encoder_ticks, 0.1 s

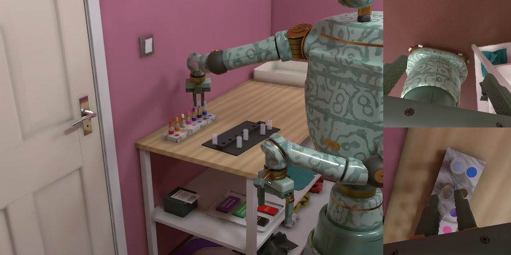R joints 74 44 112 64 -60 -76 34, 134 -787 97, -13 -18 -97, -83 56 0, 22. L joints 26 -5 -44 88 62 -135 97, 385 -5 17, 0 0 -100, 0 -100 0, 110. Torso joints 373. Base. Camera 1239 897 801, -49 -78 -38, -84 55 -4
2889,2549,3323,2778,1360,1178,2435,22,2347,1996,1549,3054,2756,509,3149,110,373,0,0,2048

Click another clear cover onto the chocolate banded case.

2879,2548,3331,2772,1361,1184,2437,0,2347,1996,1549,3054,2756,509,3149,110,373,0,0,2048
